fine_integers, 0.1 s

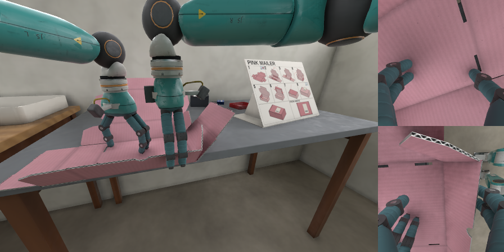R 468 -65 52, 0 -1 -100, -100 2 0, 104, tips 0 -61 146, 12 60 146, -12 60 147. L 569 50 19, 0 -2 -100, 49 87 -1, 90, tips 0 54 145, 12 -53 147, -12 -53 147. Base. Camera 188 -26 205, 90 -26 -36, -28 -96 0
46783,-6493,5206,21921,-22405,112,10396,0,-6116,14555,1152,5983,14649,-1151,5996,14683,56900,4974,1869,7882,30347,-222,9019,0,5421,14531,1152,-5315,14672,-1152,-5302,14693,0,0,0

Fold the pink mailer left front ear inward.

48214,-6590,4606,21936,-22427,121,10423,0,-6119,14557,1152,6020,14643,-1152,6037,14676,56702,4995,546,7924,30374,-118,7570,0,5009,14574,1151,-5308,14751,-1152,-5258,14661,-2,0,-1
